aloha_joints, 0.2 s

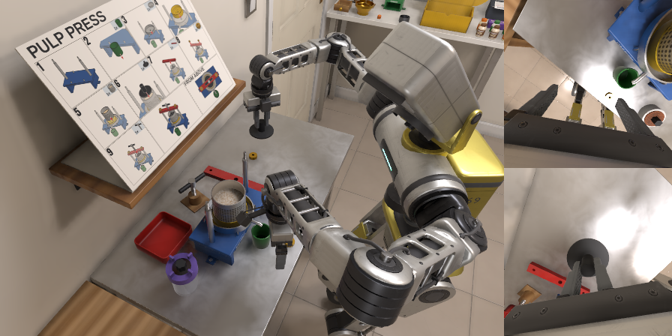R joints 108 74 -103 108 -84 93 -73, 397 -357 140, 0 0 -100, -95 -31 0, 23. L joints 121 35 -118 117 110 -72 74, 374 121 138, 0 0 -100, 4 -100 0, 107. Torso joints 401. Base. Camera 439 612 894, -1 -71 -71, -100 2 -1
[2.120, 0.611, -2.052, 2.034, 1.919, -1.255, 1.295, 0.97, 1.888, 1.285, -1.795, 1.892, -1.463, 1.622, -1.282, 0.21, 0.401, 0.000, 0.000, 0.000]

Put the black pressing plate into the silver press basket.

[2.119, 0.670, -2.086, 2.104, 1.873, -1.234, 1.316, 0.97, 1.950, 1.191, -1.818, 1.965, -1.399, 1.618, -1.120, 0.15, 0.400, 0.000, 0.000, 0.000]
